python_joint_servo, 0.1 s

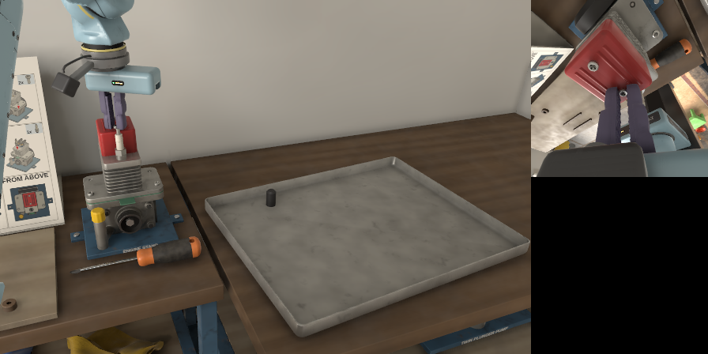R joints 24 29 5 88 -24 75 -11, 558 -189 207, 0 1 -100, -48 -88 0, 7. Torso joints 480. Base. Camera -201 -146 507, 81 -33 -48, -36 -93 3
arm.servo_j([0.426, 0.499, 0.093, 1.539, -0.413, 1.310, -0.194])
arm.gripper.move(0.007)
torso.move(0.480)
base.move(0.000, 0.000, 0.000)

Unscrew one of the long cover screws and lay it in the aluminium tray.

arm.servo_j([0.502, 0.502, 0.201, 1.550, -0.463, 1.298, -0.634])
arm.gripper.move(0.000)
